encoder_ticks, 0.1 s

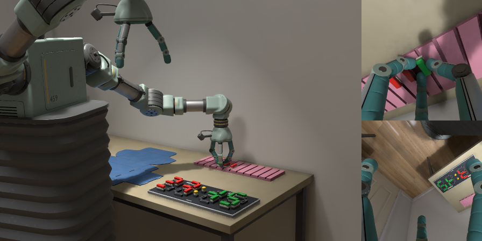R joints 119 23 -78 103 -106 133 129, 382 -65 506, 0 0 -100, 0 100 0, 142, tips 0 -82 147, 71 41 147, -71 41 147. L joints 24 53 -6 58 85 -108 -8, 408 635 30, 0 0 -100, -94 35 0, 19, tips 0 16 147, 16 -10 146, -15 -9 147. Torso joints 457. Base. Camera 898 -1109 590, -35 91 -21, 94 35 -3
3403,2306,1164,3220,838,3558,3514,142,0,-82,147,71,41,147,-71,41,147,2317,2657,1979,2708,3017,819,1961,19,0,16,147,16,-10,146,-15,-9,147,457,0,0,2048

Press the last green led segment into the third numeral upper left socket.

3403,2306,1164,3220,838,3558,3514,142,0,-82,147,71,41,147,-71,41,147,2317,2656,1979,2708,3017,820,1961,17,0,18,147,12,-7,146,-16,-9,147,457,0,0,2048
